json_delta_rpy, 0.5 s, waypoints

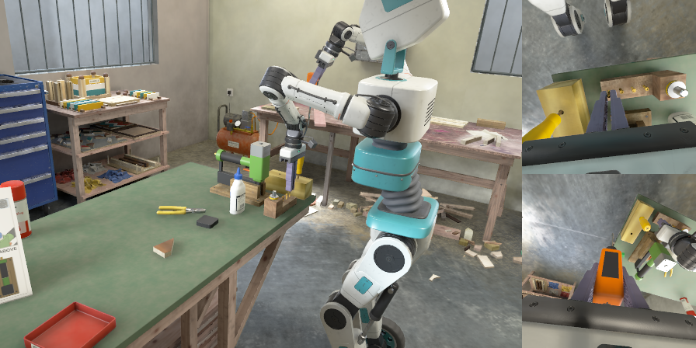R 428 -194 1166, 42 7 -91, -17 99 0, 42. L 383 28 820, 0 0 -100, 5 100 0, 7. Base. Camera -213 1430 1429, 43 -83 -35, -88 -48 5

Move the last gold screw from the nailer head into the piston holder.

{"right": {"position": {"x": -0.3, "y": 0.2, "z": 0.6}, "rotation": {"roll": -0.3, "pitch": 0.0, "yaw": -0.2}, "grip": 0.25}, "left": {"position": {"x": -0.1, "y": -0.6, "z": -9.9}, "rotation": {"roll": -0.4, "pitch": -0.1, "yaw": 0.1}, "grip": 0.14}, "base": {"forward": -0.6, "left": 0.0, "turn_left": 0.0}}
